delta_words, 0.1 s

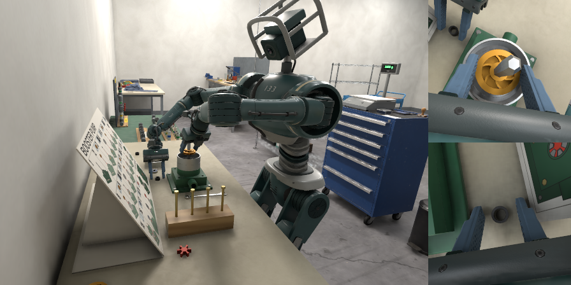R -230 505 1106, 17 81 -56, -96 0 -29, 42. L -92 367 1092, -32 81 50, 85 0 53, 55. Base. Camera 523, 1 29 96, 100 -4 0

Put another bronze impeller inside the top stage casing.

R right 0 L down 23 near 1 tipaway 0 close 10 B500500500
